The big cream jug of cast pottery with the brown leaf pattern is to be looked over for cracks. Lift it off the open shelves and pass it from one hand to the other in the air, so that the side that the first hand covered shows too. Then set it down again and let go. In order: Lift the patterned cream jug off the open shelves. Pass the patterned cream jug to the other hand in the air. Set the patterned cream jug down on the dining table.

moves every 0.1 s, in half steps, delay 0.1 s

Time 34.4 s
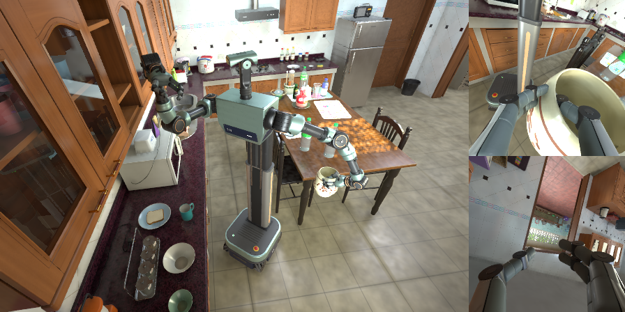C539 R436584453549530418577529557036t500473646i512526646m488526646e411645508 L637778531442551563561476575002t500507644i512496645m488480645e627684511

L531496606503504496500
L526494606503506496500
L518494608
L512496610504504498500
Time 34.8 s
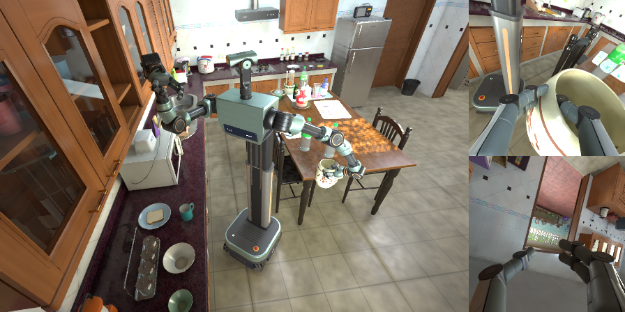C539 R436584453549530418577529557036t500473646i512526646m488526646e411645508 L643778557443551565563476574002t500507644i512496645m488480645e624687520

L508496610504506498500
L502498611504508498500
L493500609504510498500
L486506608503510496500
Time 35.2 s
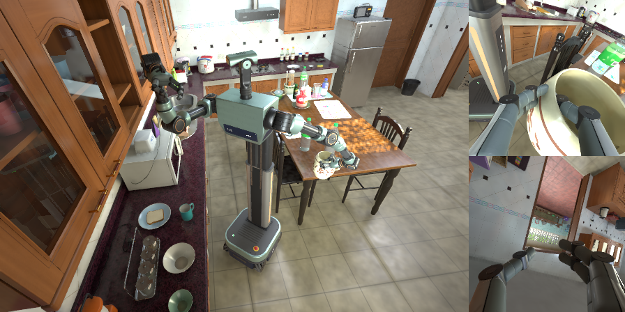C539 R436584453549530418577529556036t500473646i512526646m488526646e411645508 L643779580447550568567477570002t500507644i512496645m488480645e620691529

L482508608503510496500
L476510607501512497500
L472512595501512497500
L473508588500510496500
